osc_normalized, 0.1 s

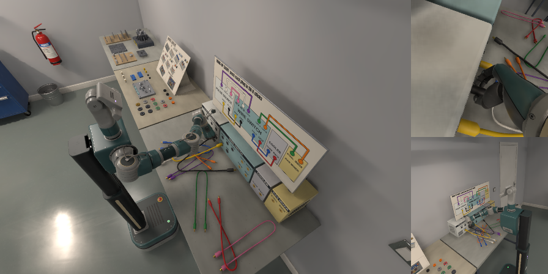R 652 66 902, 38 13 -92, -5 -98 -17, 23, tips 10 26 124, 24 63 125, 5 65 125, -10 43 56, -22 42 50. Base. Camera 149 -723 1979, 31 57 -76, 88 -47 1

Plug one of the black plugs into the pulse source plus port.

[-0.038, -0.014, 0.055, 0.000, 0.000, 0.000, 0.34, 0.006, 0.016, 0.000, 0.000, -0.015, -0.001, 0.000, -0.014, 0.000, 0.000, 0.000, 0.013, 0.000, -0.006, 0.013, 0.000, 0.000, 0.000]
